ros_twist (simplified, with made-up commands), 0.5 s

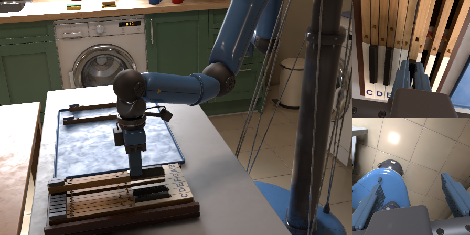R 221 -519 55, 0 0 -100, -48 -88 0, 94. L 316 647 99, 0 0 -100, 50 -86 0, 11. Base. Camera -57 1472 658, 27 -86 -42, -96 -29 -2

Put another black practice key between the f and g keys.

right_twist: {linear: {x: 0.000, y: 0.000, z: 0.000}, angular: {x: 0.00, y: 0.00, z: 0.00}}
right_gripper: {position: 0.094}
left_twist: {linear: {x: -0.001, y: 0.002, z: -0.010}, angular: {x: 0.01, y: 0.00, z: 0.02}}
left_gripper: {position: 0.000}
cmd_vel: {linear: {x: 0.000, y: 0.000}, angular: {z: 0.000}}
